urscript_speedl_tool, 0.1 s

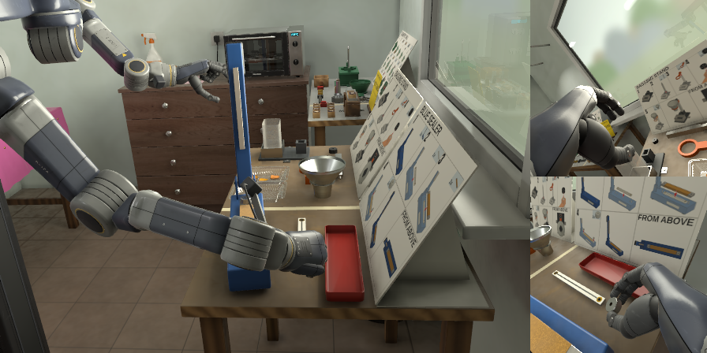R 23 487 803, -18 70 69, 97 1 23, 18, tips 15 30 124, 24 65 125, 7 62 125, -10 43 56, -22 42 51. L -140 281 1380, 67 71 22, -67 71 -22, 48, tips 15 -15 124, 24 -78 125, 6 -79 125, -10 -40 66, -21 -39 59. Base. Camera 554, -3 37 93, 100 7 0

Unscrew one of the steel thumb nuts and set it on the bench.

speedl(in_tool([-0.083, 0.002, 0.078, 0.01, -0.01, -0.03]), a=5) # right
rq_move(246) # right
set_thumb([0.000, 0.010, 0.000]) # right
set_index([0.000, 0.000, 0.000]) # right
set_middle([0.000, 0.000, 0.000]) # right
set_ring([0.000, 0.000, 0.000]) # right
set_little([0.000, 0.000, 0.000]) # right
speedl(in_tool([0.000, 0.000, 0.000, 0.00, 0.00, 0.00]), a=5) # left
rq_move(127) # left
set_thumb([0.000, 0.000, 0.000]) # left
set_index([0.000, 0.000, 0.000]) # left
set_middle([0.000, 0.000, 0.000]) # left
set_ring([0.000, 0.000, 0.000]) # left
set_little([0.000, 0.000, 0.000]) # left
set_base([0.000, 0.000, 0.00])
